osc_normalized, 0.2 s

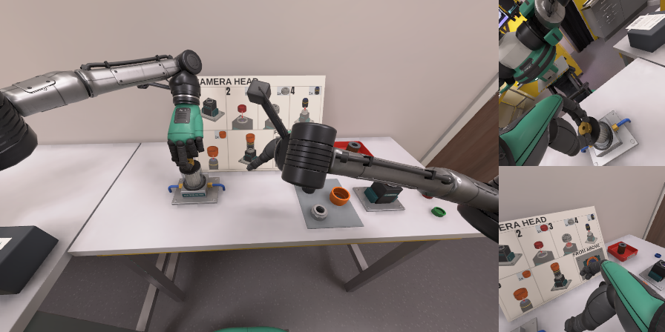R 479 -51 157, 44 46 -77, 71 -70 -1, 84, tips 15 -3 124, 24 96 125, 7 96 125, -10 40 66, -21 39 59. L 503 148 126, 0 0 -100, 100 -1 0, 17, tips 14 -30 124, 25 -60 126, 7 -63 125, -10 -43 56, -22 -42 51. Base. Head -2 34. Camera 154 -2 428, 73 -2 -68, -3 -100 0

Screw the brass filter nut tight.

[0.000, 0.000, 0.000, 0.000, 0.000, 0.000, -0.76, 0.000, 0.000, 0.000, 0.000, 0.000, 0.000, 0.000, 0.000, 0.000, 0.000, 0.000, 0.000, 0.000, 0.000, 0.000, -0.002, 0.001, 0.003, 0.000, 0.000, 0.000, 0.96, 0.000, 0.000, 0.000, 0.000, 0.000, 0.000, 0.000, 0.000, 0.000, 0.000, 0.000, 0.000, 0.000, 0.000, 0.000, 0.000, 0.000, 0.000, 0.000, 0.000]
